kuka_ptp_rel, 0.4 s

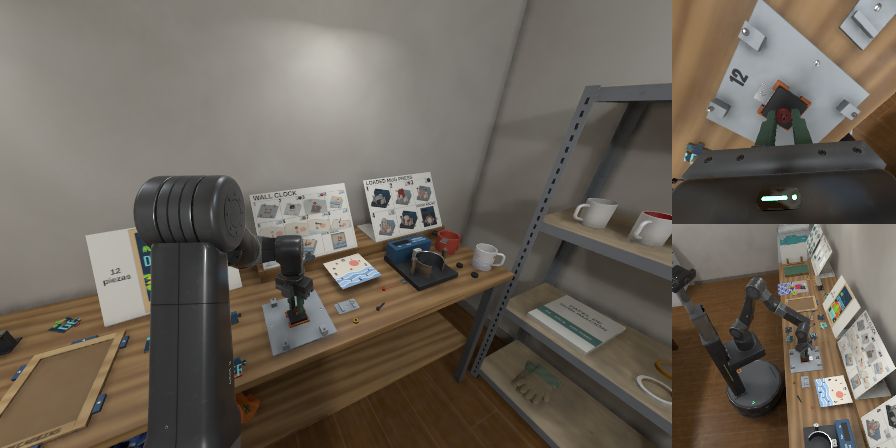R joints 47 38 83 0 58 28, 361 -417 54, 0 0 -100, -97 -26 0, 21. Torso joints 360. Base. Camera -109 -72 633, 59 -68 -44, -76 -65 0

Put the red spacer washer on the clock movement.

PTP_REL {A1 0.03, A2 0.63, A3 0.26, A4 0.01, A5 -0.88, A6 -0.04}
GRIP(16.1)
